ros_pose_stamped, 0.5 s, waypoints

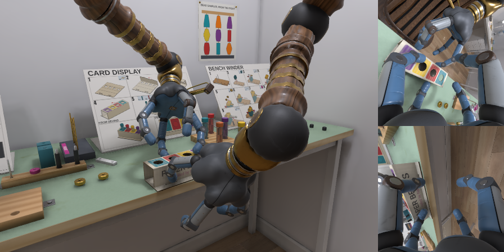R 386 77 -13, 72 0 -69, -44 77 -47, 111, tips 0 -65 179, 65 0 179, 0 65 179, -68 -2 180. L 472 88 91, -68 33 -65, -72 -13 68, 98, tips 0 60 179, 61 -3 179, 0 -58 179, -60 0 179. Base. Camera -33 361 283, 82 -51 -25, -53 -85 -2
right_pose: {position: {x: 0.3864, y: 0.0774, z: -0.0130}, orientation: {x: -0.313, y: 0.865, z: -0.136, w: 0.368}}
right_gripper: {position: 0.1105}
right_thumb: {thumb_x: 0.0000, thumb_y: -0.0653, thumb_z: 0.1786}
right_index: {index_x: 0.0649, index_y: -0.0004, index_z: 0.1790}
right_middle: {middle_x: 0.0000, middle_y: 0.0648, middle_z: 0.1787}
right_ring: {ring_x: -0.0683, ring_y: -0.0025, ring_z: 0.1795}
left_pose: {position: {x: 0.4717, y: 0.0879, z: 0.0906}, orientation: {x: 0.640, y: -0.645, z: -0.393, w: 0.137}}
left_gripper: {position: 0.0981}
left_thumb: {thumb_x: 0.0000, thumb_y: 0.0596, thumb_z: 0.1788}
left_index: {index_x: 0.0613, index_y: -0.0031, index_z: 0.1793}
left_middle: {middle_x: 0.0002, middle_y: -0.0582, middle_z: 0.1791}
left_ring: {ring_x: -0.0598, ring_y: 0.0002, ring_z: 0.1785}
base: {forward: 0.0000, left: 0.0000, turn_left: 0.000}

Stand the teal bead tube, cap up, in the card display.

right_pose: {position: {x: 0.3817, y: 0.0759, z: -0.0105}, orientation: {x: -0.323, y: 0.861, z: -0.140, w: 0.366}}
right_gripper: {position: 0.1111}
right_thumb: {thumb_x: 0.0000, thumb_y: -0.0656, thumb_z: 0.1786}
right_index: {index_x: 0.0653, index_y: -0.0004, index_z: 0.1790}
right_middle: {middle_x: 0.0000, middle_y: 0.0651, middle_z: 0.1787}
right_ring: {ring_x: -0.0649, ring_y: 0.0002, ring_z: 0.1792}
left_pose: {position: {x: 0.4729, y: 0.0874, z: 0.0953}, orientation: {x: 0.640, y: -0.650, z: -0.390, w: 0.129}}
left_gripper: {position: 0.0995}
left_thumb: {thumb_x: 0.0000, thumb_y: 0.0592, thumb_z: 0.1790}
left_index: {index_x: 0.0604, index_y: -0.0008, index_z: 0.1789}
left_middle: {middle_x: 0.0002, middle_y: -0.0591, middle_z: 0.1789}
left_ring: {ring_x: -0.0599, ring_y: 0.0001, ring_z: 0.1785}
base: {forward: 0.0001, left: -0.0001, turn_left: 0.000}
